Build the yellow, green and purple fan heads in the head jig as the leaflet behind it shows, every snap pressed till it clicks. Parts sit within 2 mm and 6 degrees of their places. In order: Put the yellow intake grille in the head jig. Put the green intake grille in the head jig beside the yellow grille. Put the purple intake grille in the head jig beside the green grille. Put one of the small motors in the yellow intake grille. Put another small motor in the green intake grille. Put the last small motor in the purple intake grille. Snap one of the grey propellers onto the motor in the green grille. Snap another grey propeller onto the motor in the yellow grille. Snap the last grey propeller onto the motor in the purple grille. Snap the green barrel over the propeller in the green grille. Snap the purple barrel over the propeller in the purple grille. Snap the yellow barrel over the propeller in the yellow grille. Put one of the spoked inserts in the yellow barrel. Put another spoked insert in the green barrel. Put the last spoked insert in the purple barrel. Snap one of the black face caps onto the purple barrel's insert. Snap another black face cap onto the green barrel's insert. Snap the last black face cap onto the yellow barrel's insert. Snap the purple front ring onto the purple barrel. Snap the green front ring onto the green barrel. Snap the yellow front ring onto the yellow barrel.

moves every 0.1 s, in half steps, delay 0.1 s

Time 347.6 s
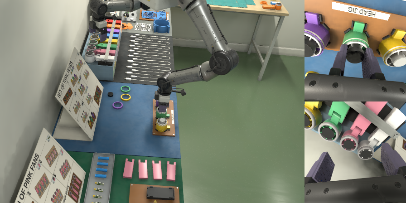C539 R441730674495600506568507427094e502691727 L537775576500600500500500400032e592676546

hold
hold
L501508499
L501502499500500500510
L501502499500500500508
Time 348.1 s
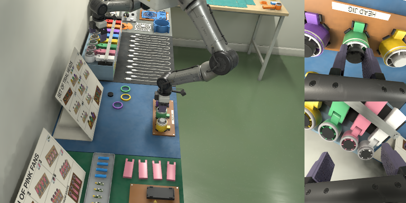C539 R441731674495600506568507427094e502691727 L537775576500600500500500400032e592676546

hold
hold
hold
L500500500
L499496501500500500507
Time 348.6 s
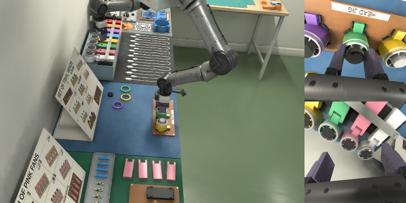C539 R441730674495600506568507427094e502691727 L537775575500600500500500400040e592676546

L496478502
L490462505
L462466519
L430478540e465540515
L407490551500500500500
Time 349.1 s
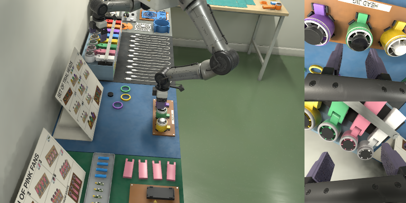C539 R441730673495600505568507427094e502691727 L532769578500600500500500400047e592675545

L407496551
L408500550
L408500550
L408500550
L408500550
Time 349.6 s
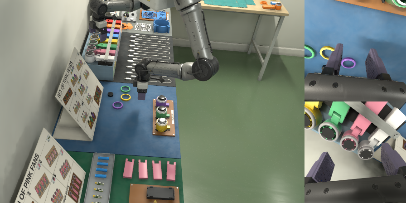C539 R441730674495600506568507427094e502691727 L504768593500600500500500400047e573695557

L407500551
L407500551
L407500551e413534544
L409502548e412526542
L411514547e414522546
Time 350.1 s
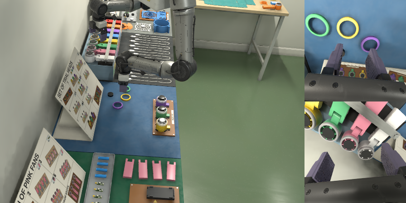C539 R441730674495600506568507427094e502691727 L482768605500600500500500400047e555704568

L421530545
L442548532
L468558518
L488552505
L499534501
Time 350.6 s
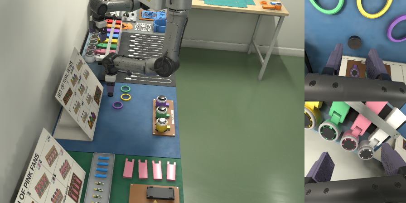C539 R441730674495600506568507427094e502691727 L466779614500600500499500400047e536707579

L500516500
hold
L500500500
hold
L501502499
L500510500
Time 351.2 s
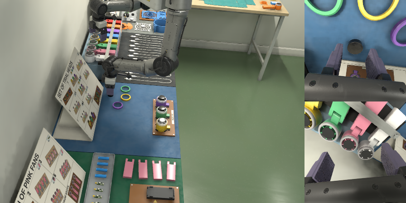C539 R441730674495600506568507427094e502691727 L466782614500600500500500400047e535708580

L500520500
L500524500
L500522500
L500518500
L500514500
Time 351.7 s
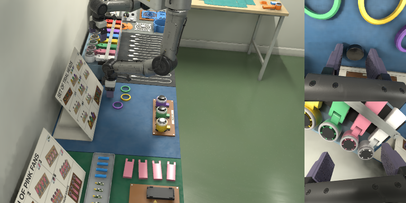C539 R441730674495600506568507427094e502691727 L466787614500600500500500400047e533708582

hold
hold
L500500500500500500460
L500500500500500500460
L500500500500500500460
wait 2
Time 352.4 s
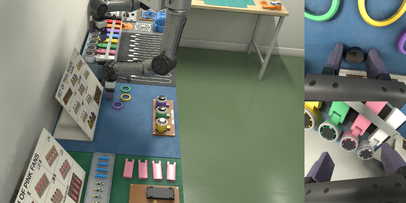C539 R441730674495600506568507427094e502691727 L466789614500600500500500400047e533708582

hold
L500500500500500500460
hold
L500496500
L500478500
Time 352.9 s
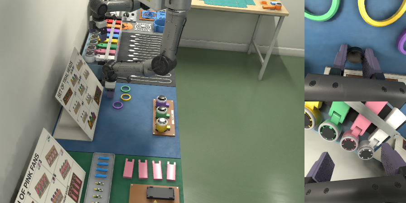C539 R441730674495600506568507427094e502691727 L466789614500600500500500400032e533708582

L501456499
L509430492
L522416482e537494461
L544430462
L564456442
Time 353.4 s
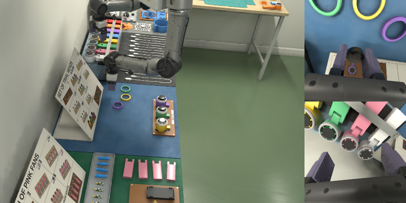C539 R440730674495600506568507427094e502691727 L469773611499600500500500400032e539707577

L578482433
L582496431
L581500430
L582502428
L582502428
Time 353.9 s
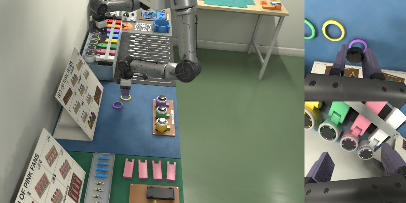C539 R441730674495600505568507427094e502691727 L490769593500600500500500400032e559701562

L582500431e567450442
L581500430
L581500430
L581500430
L579500431
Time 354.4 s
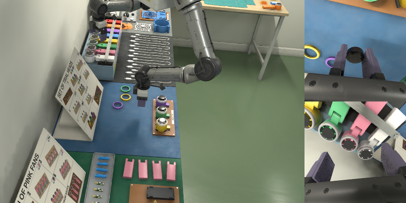C539 R441730674495600505568507427094e502691727 L512769574500600500500500400032e578687548

L581500430
L579502431
L573504439
L561504450
L542508465
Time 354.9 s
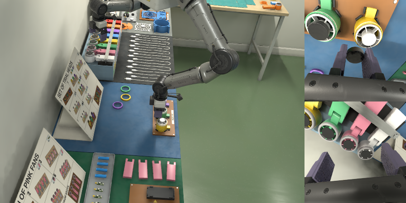C539 R441730674495600505568507427094e502691727 L532769557500600500500500400032e590670538

L526510477
L511508491
hold
hold
hold
hold
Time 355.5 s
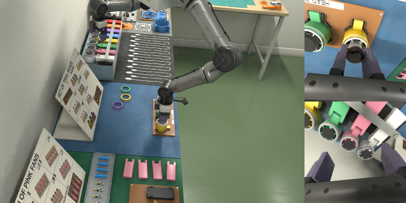C539 R441730674495600506568507427094e502691727 L537771553500600500500500400032e592666536

L499506499
L499512499
L499512501
L500510500
L500510500
L500510500
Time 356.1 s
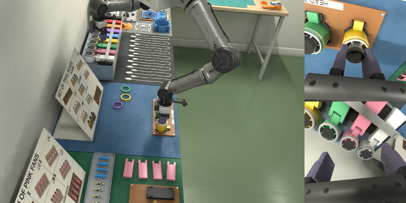C539 R441730674495600506568507427094e502691727 L537773553500600500500500400032e591668536

L500510500
L500510500
L500512500
L500516500
hold
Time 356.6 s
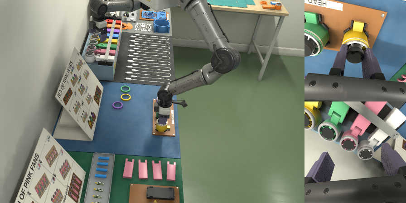C539 R441730674495600505568507427094e502691727 L537775553500600500500500400032e591669537

hold
L500508500
L500502500500500500510
L500500500500500500508
hold
hold
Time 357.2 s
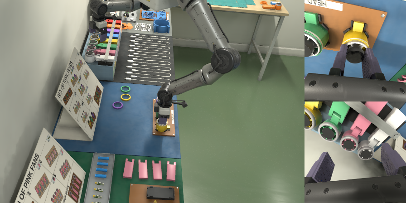C539 R441730674495600506568507427094e502691727 L537775553500600500499500400036e591669537

L500496500500500500529
L497480503
L491464508
L462466525
L431478545
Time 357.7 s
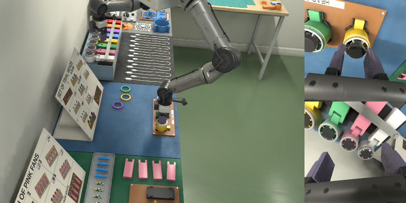C539 R441730674495600506568507427094e502691727 L536771553500600500500500400044e592667536

L411490558
L411496558e449564527
L413500556e444564530
L411500558e438564536
L410500559
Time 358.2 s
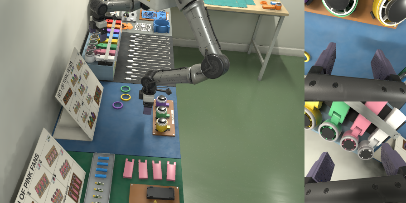C539 R441730674495600506568507427094e502691727 L515768567500600500500500400071e581681542

L411500558
L411500558
L411502558
L416514556
L424530550
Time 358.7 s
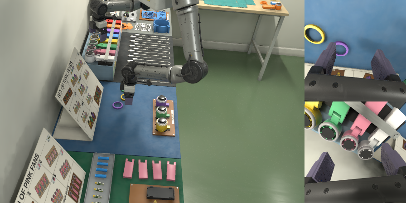C539 R441730674495600506568507427094e502691727 L491768583500600500500500400071e563696554

L446550537
L469560523
L488552508
L496534502
L500516500
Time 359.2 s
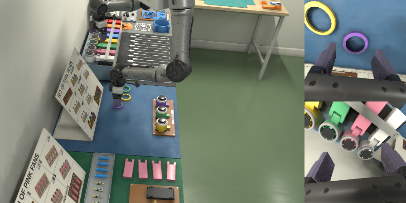C539 R441730674495600506568507427094e502691727 L478781592500600500500500400071e548704565

hold
hold
hold
L500510500500488500500
L501520499500478500500
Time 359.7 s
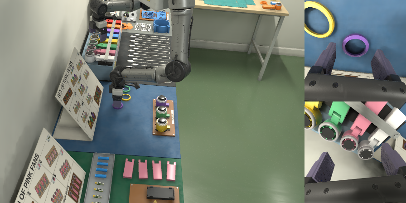C539 R441730674495600506568507427094e502691727 L478782592500600500500500400071e548704565

L500524500500484500500
L501524499
L500518500
L500512500
L500508500
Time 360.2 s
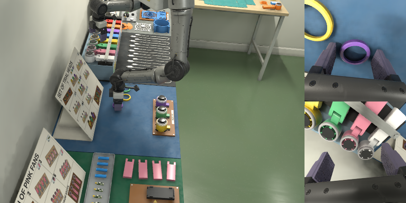C539 R441730674495600506568507427094e502691727 L478788592500600500510500400071e547705569

hold
L500500500
L500500500500500500460
L500500500500500500460
L500500500500500500460
L500500500500500500460
L500500500500500500460
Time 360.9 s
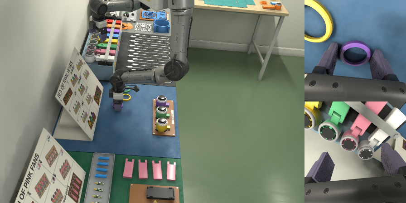C539 R441730674495600506568507427094e502691727 L478789592500600500510500400057e547705569

L500500500500500500490
L500496500500500500490
L500478500500500500490e505496486
L503454500
L511428499
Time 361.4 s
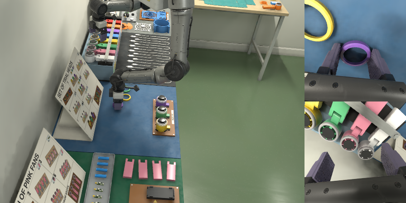C539 R441730674495600506568507427094e502691727 L478787592500600500510500400056e547705567

L527416503
L558430506
L586454509
L603478511
L607494512
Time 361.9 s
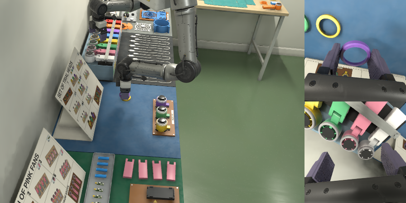C539 R440730674495600505568507427094e502691727 L489769593500600500510500400056e562700561

L608500510
L610500512
L608502510e571456486
L605502511e566454486
L594502508e556458491
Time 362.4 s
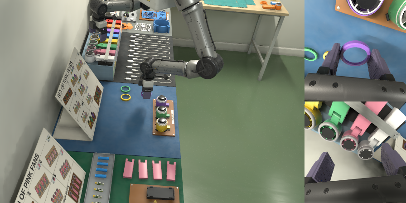C539 R441730674495600506568507427094e502691727 L518768596500600500510500400056e584690558

L581504511e545464494
L556508507
L533512502
L514508502
hold
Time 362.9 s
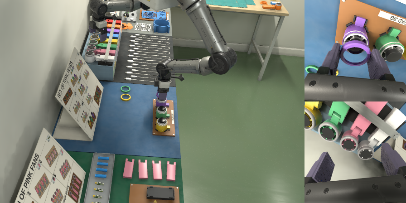C539 R441730674495600506568507427094e502691727 L537770598500600500510500400056e594682557

L500500500
hold
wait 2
L499508499
L499516499
L499520501
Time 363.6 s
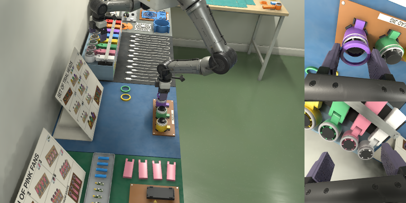C539 R441730674495600506568507427094e502691727 L537771598500600500510500400056e594682557

L499518501
L500514500
L500512500
L500510500
L500510500
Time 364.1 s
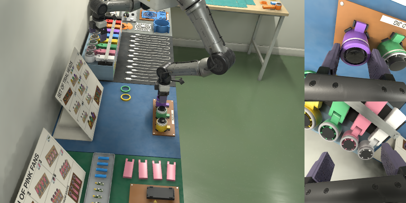C539 R441730674495600506568507427094e502691727 L537775598500600500510500400056e593684559

L500512500
L500516500
hold
hold
L500508500
L500502500500500500510
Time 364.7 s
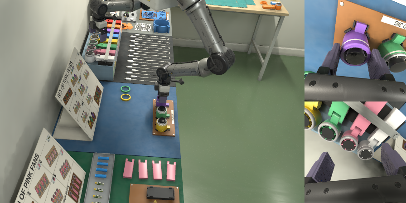C539 R441731674495600506568507427094e502691727 L537776598500600500510500400056e593684559

L500500500500500500508
hold
hold
hold
hold
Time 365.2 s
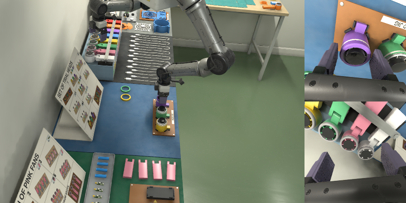C539 R441730674495600506568507427094e502691727 L537776598500600500510500400064e593684559

L499496499500500500503
L499478499
L493460505
L463462524
L430474543
L410488557
